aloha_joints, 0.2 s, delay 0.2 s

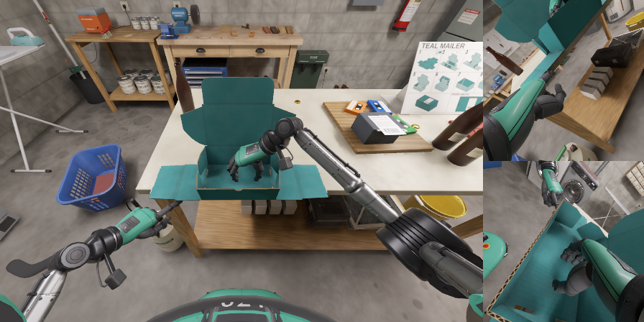R joints 40 24 -43 92 69 -79 -45, 451 -15 917, 0 0 -100, 4 100 0, 49, tips 15 15 124, 21 79 125, 4 80 125, -13 80 121, -28 82 109. L joints -38 21 16 125 64 -45 -49, 319 250 832, 24 -15 -96, -81 51 -29, 0, tips 32 -83 88, 26 -144 97, 6 -40 64, -10 -38 59, -21 -37 54. Torso joints 329. Base. Head 0 45. Camera 101 0 1385, 67 0 -74, 0 -100 0
[-0.664, 0.372, 0.274, 2.189, 1.108, -0.785, -0.851, 0.00, 0.032, -0.083, 0.088, 0.026, -0.144, 0.097, 0.006, -0.040, 0.064, -0.010, -0.038, 0.059, -0.021, -0.037, 0.054, 0.706, 0.413, -0.751, 1.614, 1.199, -1.378, -0.788, 0.51, 0.015, 0.015, 0.124, 0.021, 0.079, 0.125, 0.004, 0.080, 0.125, -0.013, 0.080, 0.121, -0.028, 0.082, 0.109, 0.329, 0.000, 0.000, 0.000, 0.002, 0.786]

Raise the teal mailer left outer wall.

[-0.555, 0.513, 0.321, 2.193, 1.263, -0.956, -0.867, 0.00, 0.031, -0.083, 0.087, 0.027, -0.144, 0.096, 0.006, -0.040, 0.064, -0.010, -0.037, 0.059, -0.020, -0.037, 0.055, 0.700, 0.411, -0.753, 1.601, 1.202, -1.372, -0.801, 0.50, 0.015, 0.016, 0.123, 0.021, 0.078, 0.125, 0.003, 0.080, 0.125, -0.013, 0.080, 0.121, -0.027, 0.082, 0.109, 0.328, 0.000, 0.000, 0.000, 0.001, 0.786]
